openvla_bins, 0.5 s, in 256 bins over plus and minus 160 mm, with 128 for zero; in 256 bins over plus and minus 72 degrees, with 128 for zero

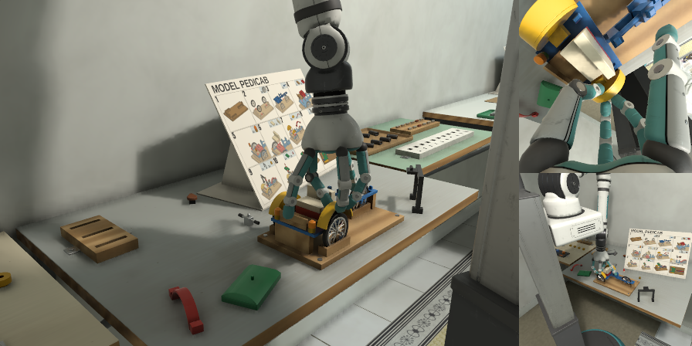R 131 48 763, 9 98 17, 69 6 -72, 19, tips 0 -16 146, 100 -32 140, 11 14 146, -10 14 146, -89 -29 145. Base. Camera 388, 0 -95 -31

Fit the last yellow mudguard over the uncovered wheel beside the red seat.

128 132 129 128 128 128 6 128 128 128 128 128 128 128 128 128 128 128 128 128 128 128 128 128 128
